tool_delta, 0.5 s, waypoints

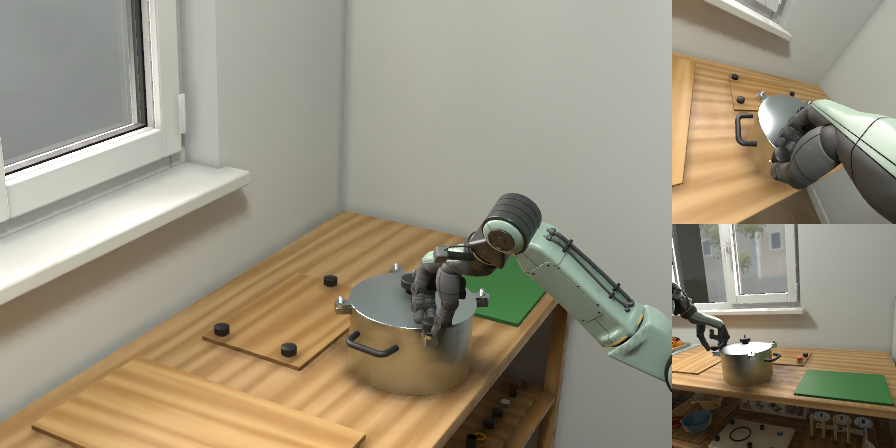R 175 722 1384, -15 99 0, -32 -5 95, 27, tips 20 33 148, 31 80 151, 8 79 149, -13 52 67. Base. Camera 1662, 1 37 93, 100 -2 0

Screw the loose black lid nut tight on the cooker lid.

R501500500506491422505t500498500i500503500m500503500r500498508 B500500500
